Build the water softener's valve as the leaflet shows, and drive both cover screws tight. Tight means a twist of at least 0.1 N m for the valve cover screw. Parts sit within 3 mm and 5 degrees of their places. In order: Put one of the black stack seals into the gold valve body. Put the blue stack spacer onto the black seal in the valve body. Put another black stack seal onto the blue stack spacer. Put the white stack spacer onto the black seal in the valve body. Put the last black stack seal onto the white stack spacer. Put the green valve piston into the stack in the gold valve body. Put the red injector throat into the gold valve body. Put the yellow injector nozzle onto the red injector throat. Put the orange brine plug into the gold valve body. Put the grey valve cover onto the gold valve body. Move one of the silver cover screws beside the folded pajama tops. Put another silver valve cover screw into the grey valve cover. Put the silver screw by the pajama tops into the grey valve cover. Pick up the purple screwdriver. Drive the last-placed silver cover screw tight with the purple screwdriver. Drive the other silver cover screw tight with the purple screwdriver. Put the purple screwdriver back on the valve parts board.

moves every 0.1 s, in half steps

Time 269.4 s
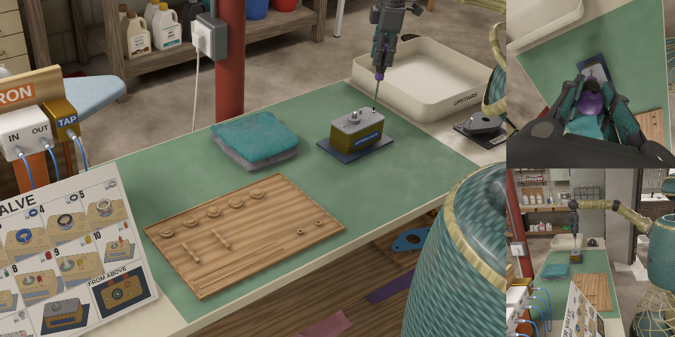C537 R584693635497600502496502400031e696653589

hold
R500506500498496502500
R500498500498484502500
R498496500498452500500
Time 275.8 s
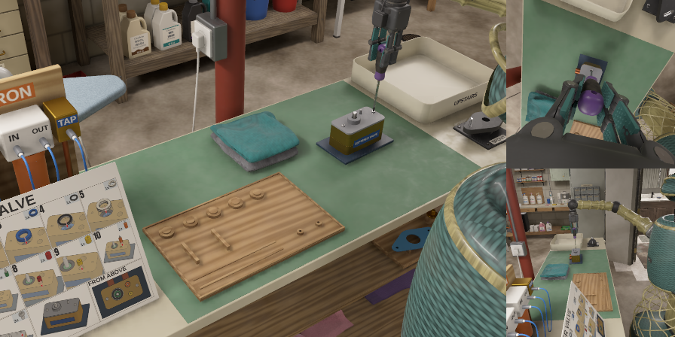C537 R585694636495600499553502415031e696656590

R500516498498604500500e506498497
R500516498498602500500
R500516500498570500500
R500516500498530500500
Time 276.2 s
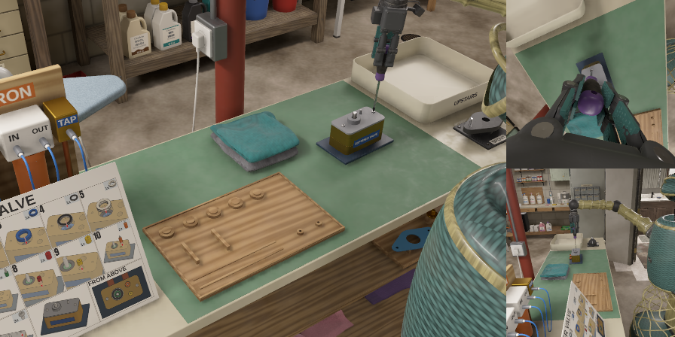C537 R585694635495600502496502400031e697655589

hold
hold
R500506500498496500500
R500498502496486500500
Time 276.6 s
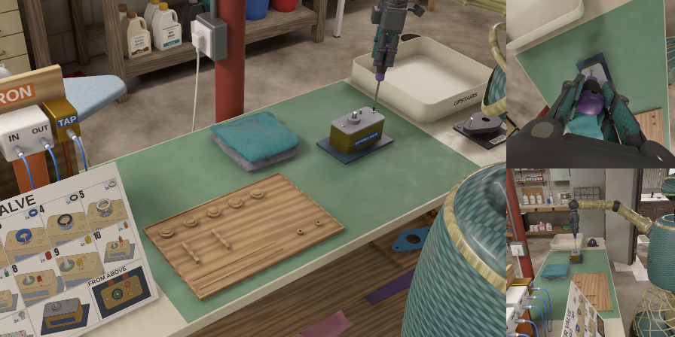C537 R585694635495600502497502400031e697654589

R498496502496454498500
R498494500498420498500
R498494498500402500500
R500494500498400500500e493512507
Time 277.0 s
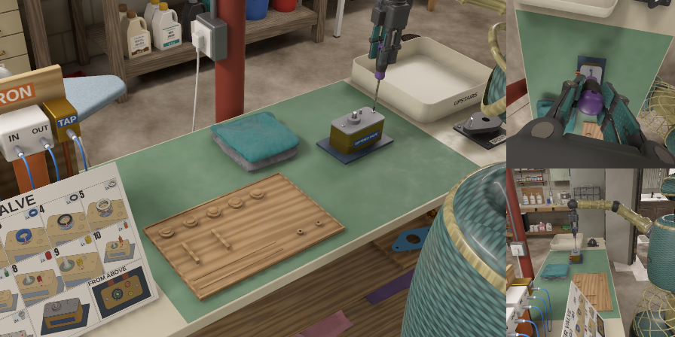C537 R585693636496600498554501416031e696655590

R500498502500398500500
R498500504500396500500
R496496502500396500500
R496494500500396500500e487506507
